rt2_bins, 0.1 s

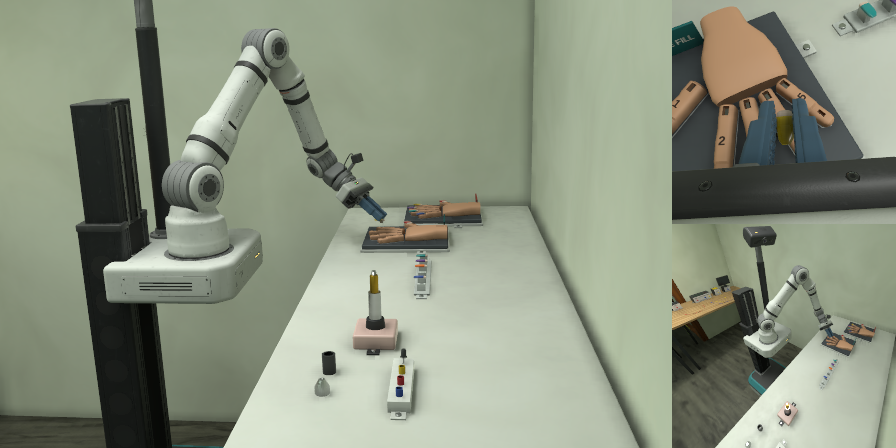R 466 328 88, 73 -28 -62, -36 -93 0, 13. Base. Camera 661 -1678 581, -15 96 -25, 99 14 -4

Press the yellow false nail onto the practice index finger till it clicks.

0 124 140 127 128 128 127 255 128 128 128
